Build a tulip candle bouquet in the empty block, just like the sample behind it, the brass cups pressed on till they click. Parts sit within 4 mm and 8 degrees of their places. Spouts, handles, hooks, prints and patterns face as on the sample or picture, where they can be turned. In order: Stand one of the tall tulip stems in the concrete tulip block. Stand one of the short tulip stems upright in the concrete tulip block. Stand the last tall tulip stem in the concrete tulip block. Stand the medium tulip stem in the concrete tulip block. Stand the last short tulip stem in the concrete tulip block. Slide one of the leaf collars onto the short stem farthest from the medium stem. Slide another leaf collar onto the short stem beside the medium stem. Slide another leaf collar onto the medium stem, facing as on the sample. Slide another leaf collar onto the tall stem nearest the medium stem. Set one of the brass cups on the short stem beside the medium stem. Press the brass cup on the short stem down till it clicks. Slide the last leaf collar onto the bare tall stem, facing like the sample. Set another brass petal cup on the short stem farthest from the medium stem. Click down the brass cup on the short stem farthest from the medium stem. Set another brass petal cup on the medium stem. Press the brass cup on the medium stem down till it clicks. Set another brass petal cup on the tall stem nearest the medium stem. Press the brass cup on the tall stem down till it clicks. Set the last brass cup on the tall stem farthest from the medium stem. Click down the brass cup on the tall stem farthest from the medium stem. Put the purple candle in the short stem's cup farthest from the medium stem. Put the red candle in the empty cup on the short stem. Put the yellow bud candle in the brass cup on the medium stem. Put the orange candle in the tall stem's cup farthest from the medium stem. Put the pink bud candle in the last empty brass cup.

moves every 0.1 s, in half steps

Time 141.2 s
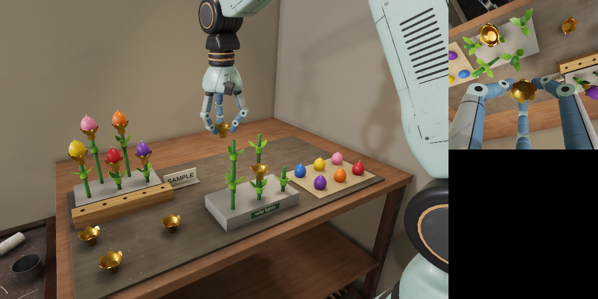C524 R502563416499600501406499534033t500476646i521512646m479512646e551474348

R598472476499506498500
R599480473499506498500
R599490473499506498500
R594512477499506498500
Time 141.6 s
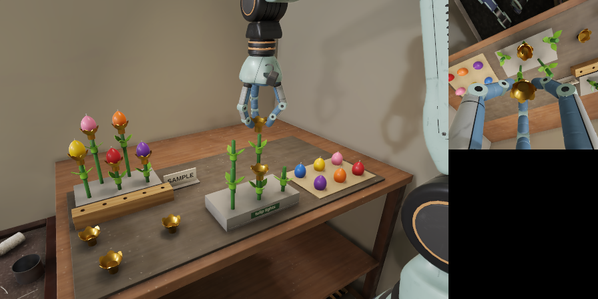C524 R524558410499600501408499539033t500476646i521512646m479512646e561469336

R587534481501506497500
R560554489
R533564494
R513558500499500498500
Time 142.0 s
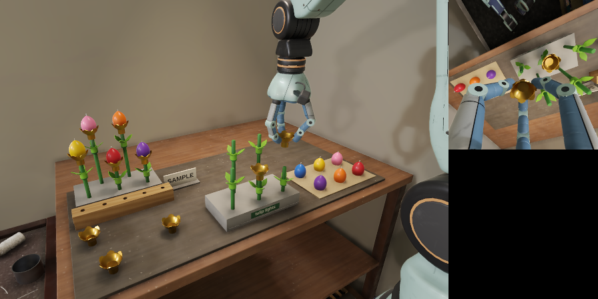C524 R537569407500600501409499541033t500476646i521512646m479512646e563468333

R503540501
R500520500
hold
hold
